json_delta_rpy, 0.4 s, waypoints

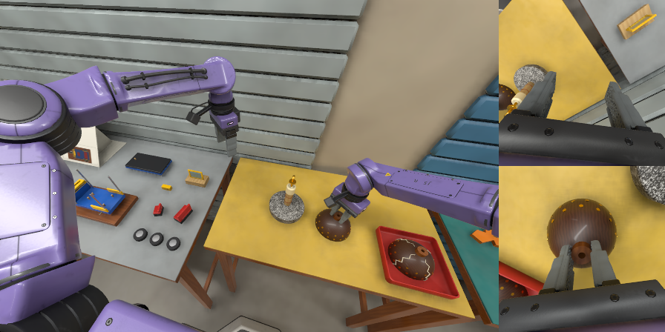R 539 -181 872, 0 0 -100, 65 76 0, 27. L 563 222 1075, 0 0 -100, 71 71 0, 70. Base. Head 16 46. Camera 128 22 1466, 67 19 -72, 27 -96 0

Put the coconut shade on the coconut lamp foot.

{"right": {"position": {"x": 0.1, "y": 0.1, "z": 24.7}, "grip": 0.18}, "left": {"position": {"x": -0.2, "y": 0.0, "z": -0.3}}}
